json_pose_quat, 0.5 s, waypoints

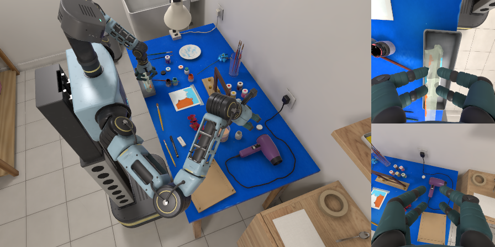R 519 -299 442, 62 17 -77, 26 -96 -1, 24, tips 19 -20 131, 19 20 131, -19 20 131, -19 -20 131. L 262 392 69, 0 0 -100, -100 -5 0, 13, tips 19 14 109, 19 -16 110, -19 -16 109, -19 13 109. Base. Camera 161 -730 1185, 15 54 -83, 94 -34 -5
{"right": {"position": [0.519, -0.299, 0.442], "rotation": [0.049, -0.932, -0.123, -0.337], "gripper": 0.024, "thumb": [0.019, -0.020, 0.131], "index": [0.019, 0.020, 0.131], "middle": [-0.019, 0.020, 0.131], "ring": [-0.019, -0.020, 0.131]}, "left": {"position": [0.262, 0.392, 0.069], "rotation": [0.002, -0.724, 0.690, 0.001], "gripper": 0.013, "thumb": [0.019, 0.014, 0.109], "index": [0.019, -0.016, 0.110], "middle": [-0.019, -0.016, 0.109], "ring": [-0.019, 0.013, 0.109]}, "base": [0.000, 0.000, 0.000]}

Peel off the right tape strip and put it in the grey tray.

{"right": {"position": [0.519, -0.299, 0.441], "middle": [-0.019, 0.019, 0.131]}, "left": {"position": [0.248, 0.397, 0.057], "rotation": [0.001, -0.703, 0.711, 0.002], "gripper": 0.000, "thumb": [0.019, 0.011, 0.108], "index": [0.019, -0.011, 0.107], "middle": [-0.019, -0.015, 0.108], "ring": [-0.019, 0.009, 0.106]}}
